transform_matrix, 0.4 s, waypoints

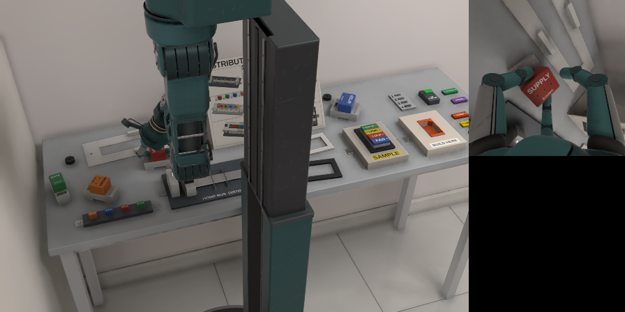R 106 -433 60, -5 -54 -84, -90 -35 27, 53, tips 0 -35 152, 29 17 152, -31 18 152. Base. Camera 269 960 1159, -22 -74 -64, -95 30 -2
matrix: 0.441 -0.896 -0.046 0.106 -0.764 -0.349 -0.542 -0.433 0.470 0.274 -0.839 0.060; gripper: 0.053; thumb: 0.000 -0.035 0.152; index: 0.029 0.017 0.152; middle: -0.031 0.018 0.152
base: 0.000 0.000 0.000

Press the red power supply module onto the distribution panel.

matrix: 0.441 -0.896 -0.045 0.106 -0.764 -0.349 -0.542 -0.433 0.470 0.274 -0.839 0.060; gripper: 0.028; thumb: 0.000 -0.024 0.150; index: 0.018 0.011 0.149; middle: -0.018 0.011 0.149
